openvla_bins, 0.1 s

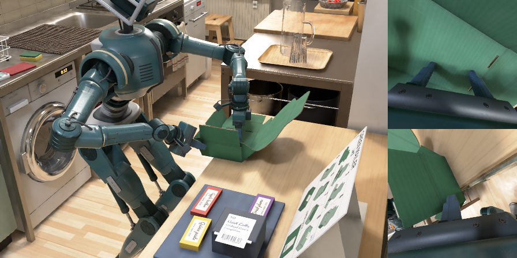R 28 62 1618, 70 28 65, -40 92 3, 0. L 176 27 1771, 3 88 47, 13 -47 87, 79. Base. Camera 1682, -2 -88 -47

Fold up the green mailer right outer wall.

132 122 135 124 119 116 0 128 128 128 128 128 128 185 128 128 128
